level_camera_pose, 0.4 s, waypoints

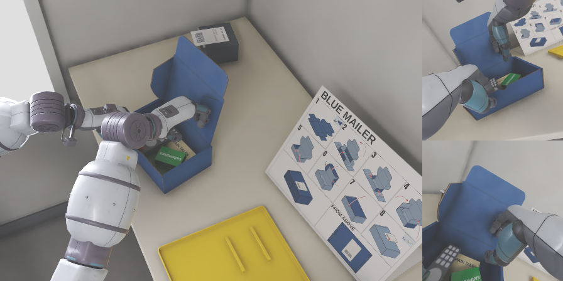R -65 1007 867, 24 92 30, 75 -37 55, 49, tips 21 23 153, 30 94 155, 6 90 154. L -233 1081 869, 29 96 -1, -78 23 -58, 0, tips 22 -56 151, 29 -73 154, 6 -72 154. Base. Camera 1141, 0 77 63, 100 0 0
R484752467524592530575463555049t500500500i500500500m500500500 L442770467529596499422523442000t500500500i500500500m500500500 B500500500

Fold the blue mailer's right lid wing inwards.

R486752468526593526575463555051i500499500m500505501 L442774467528596498421521442000t503478490i500516494m500509496
